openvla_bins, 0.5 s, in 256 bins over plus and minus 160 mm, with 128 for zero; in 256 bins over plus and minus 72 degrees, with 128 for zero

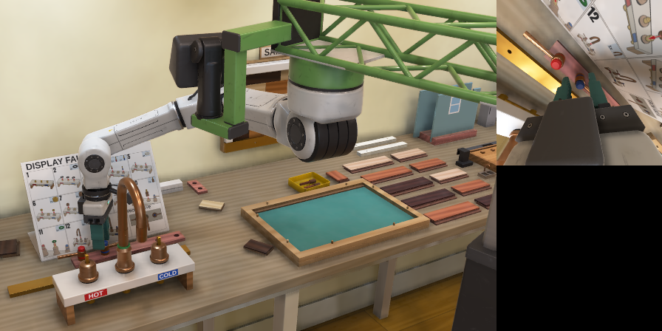R -367 185 1572, -3 91 41, 4 -41 91, 35. Base. Camera 1670, 3 -91 -41

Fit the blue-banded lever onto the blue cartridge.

128 138 133 128 128 128 88 128 128 128
